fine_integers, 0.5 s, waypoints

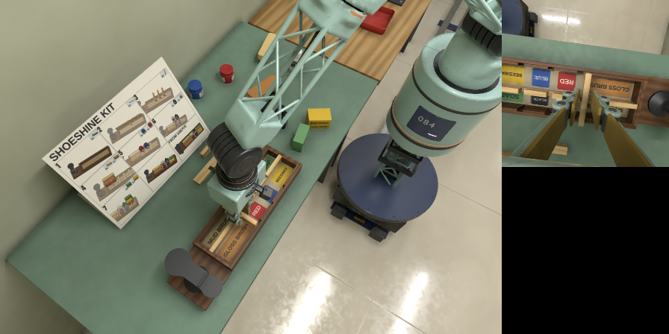R 779 -341 899, -1 1 -100, 100 0 -1, 26. Camera 1062 -119 1814, -40 -27 -88, -55 83 0
77910,-34051,89917,-22184,-22135,-10,2612

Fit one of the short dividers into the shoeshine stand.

77851,-32897,89717,-22191,-22034,62,2612
